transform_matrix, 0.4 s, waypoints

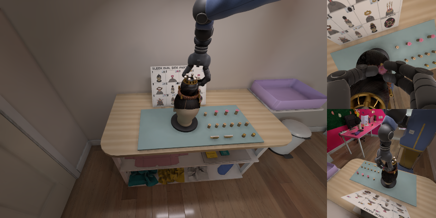R 810 -34 277, 3 -1 -100, -10 -99 1, 10, tips 0 -19 159, 15 13 159, -15 15 159. Base. Camera 139 13 657, 73 15 -66, 20 -98 0
matrix: 0.995 -0.099 0.026 0.810 -0.099 -0.995 -0.015 -0.034 0.028 0.012 -1.000 0.277; gripper: 0.010; thumb: 0.000 -0.019 0.159; index: 0.015 0.013 0.159; middle: -0.015 0.015 0.159
base: 0.000 0.000 0.000

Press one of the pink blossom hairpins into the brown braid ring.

matrix: 0.995 -0.100 0.026 0.810 -0.100 -0.995 -0.014 -0.035 0.027 0.011 -1.000 0.277; gripper: 0.029; thumb: 0.000 -0.027 0.159; index: 0.015 0.024 0.160; middle: -0.015 0.025 0.160
